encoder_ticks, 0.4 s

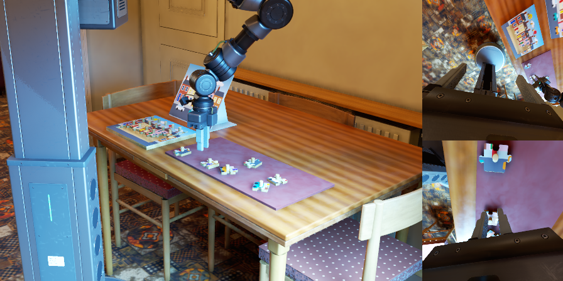R joints 30 70 -109 121 -18 -47 -132, 139 -400 842, 0 0 -100, 89 -46 0, 22. L joints 122 3 -94 132 -66 22 -137, 315 27 1257, 0 0 -100, 0 -100 0, 110. Torso joints 930. Base. Camera -1392 -494 1420, 94 4 -34, 5 -100 1
2395,2849,806,3425,1839,1513,542,22,3432,2076,983,3550,1294,2295,491,110,930,0,0,2048

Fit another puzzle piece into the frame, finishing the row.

2351,2872,760,3382,1981,1561,437,22,3431,2076,982,3550,1294,2294,490,110,930,0,0,2048
